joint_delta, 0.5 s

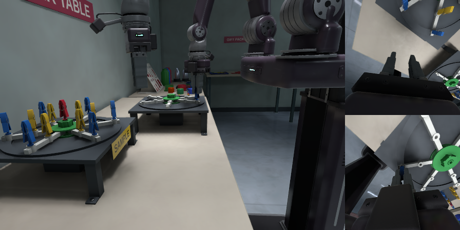R joints -18 7 41 115 1 17 -41, 320 -101 158, 0 0 -100, 86 -52 0, 11. L joints 6 5 62 58 0 56 -164, 474 233 234, -1 0 -100, 37 -93 0, 36. Torso joints 729. Base. Camera 347 750 291, 9 -96 -27, -100 -8 -3

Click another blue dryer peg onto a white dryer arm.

R502486490507501518497523 L500500501500500499500500 B500500500
